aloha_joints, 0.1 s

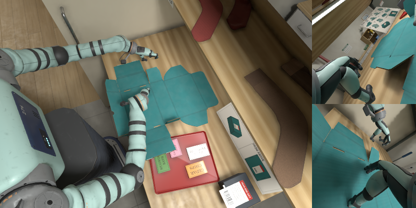R joints 41 12 -53 81 42 -66 40, 464 59 14, 3 2 -100, 76 65 3, 81, tips 12 -8 103, 18 89 104, 4 87 106. L joints 31 32 -21 68 82 -36 -35, 615 228 60, 41 -18 -89, -71 55 -44, 30, tips 13 -10 91, 13 -69 91, 5 -37 62. Torso joints 348. Base. Camera 281 -315 912, 23 33 -92, 85 -53 2
[0.550, 0.561, -0.372, 1.193, 1.429, -0.620, -0.611, 0.38, 0.013, -0.010, 0.091, 0.013, -0.069, 0.091, 0.005, -0.037, 0.062, 0.708, 0.210, -0.925, 1.413, 0.728, -1.158, 0.704, 1.00, 0.012, -0.008, 0.103, 0.018, 0.089, 0.104, 0.004, 0.087, 0.106, 0.348, 0.000, 0.000, 0.000]

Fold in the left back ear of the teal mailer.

[0.555, 0.558, -0.372, 1.183, 1.436, -0.621, -0.619, 0.38, 0.013, -0.010, 0.091, 0.013, -0.069, 0.091, 0.005, -0.037, 0.062, 0.712, 0.202, -0.930, 1.379, 0.736, -1.151, 0.696, 0.86, 0.014, -0.005, 0.104, 0.018, 0.089, 0.104, 0.002, 0.082, 0.108, 0.348, 0.000, 0.000, 0.000]
